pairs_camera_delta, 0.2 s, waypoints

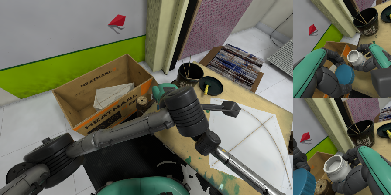R 99 22 525, -75 -21 63, 56 -70 44, 50, tips 15 12 125, 21 77 125, 4 78 125, -13 76 121, -28 72 109. L 68 30 407, -6 51 86, -1 86 -51, 46, tips 15 -15 124, 24 -75 125, 6 -77 125, -10 -42 56, -22 -41 51. Camera 583, 4 -51 -86

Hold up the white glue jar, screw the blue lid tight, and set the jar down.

R: position x=-35 y=+57 z=-41 rotation rx=-0.2 ry=+6.6 rz=+9.7 grip=-14 thumb thumb_x=+0 thumb_y=+38 thumb_z=-10 index index_x=+0 index_y=-22 index_z=-5 middle middle_x=+0 middle_y=-13 middle_z=-3 ring ring_x=+0 ring_y=-4 ring_z=-1 little little_x=+0 little_y=+0 little_z=+0 | L: position x=-7 y=+6 z=+9 rotation rx=+0.1 ry=-1.7 rz=-3.1 grip=-14 thumb thumb_x=+3 thumb_y=-37 thumb_z=-11 index index_x=-2 index_y=+21 index_z=-5 middle middle_x=+0 middle_y=+19 middle_z=-6 ring ring_x=+1 ring_y=+1 ring_z=+1 little little_x=+0 little_y=+0 little_z=+0
